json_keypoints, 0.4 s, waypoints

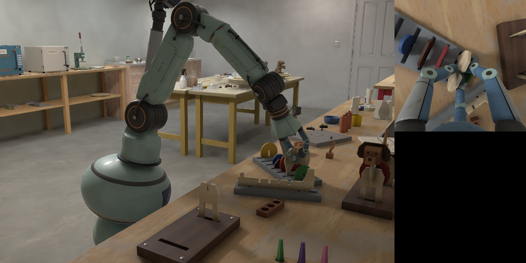R 484 -144 90, 42 16 -89, 34 -94 -1, 11, tips 0 -14 147, 12 7 147, -12 7 147. Base. Camera 254 -1340 452, -8 97 -23, 100 8 0
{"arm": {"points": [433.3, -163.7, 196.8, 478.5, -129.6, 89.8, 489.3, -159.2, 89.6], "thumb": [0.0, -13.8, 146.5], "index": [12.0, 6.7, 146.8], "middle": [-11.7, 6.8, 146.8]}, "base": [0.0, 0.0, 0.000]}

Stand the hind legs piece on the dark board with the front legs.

{"arm": {"points": [433.3, -163.5, 197.2, 479.5, -132.4, 90.2, 488.2, -156.0, 90.0], "thumb": [0.0, -14.1, 146.9], "index": [10.9, 6.3, 145.9], "middle": [-3.5, 2.1, 146.4]}, "base": [0.0, 0.2, 0.000]}
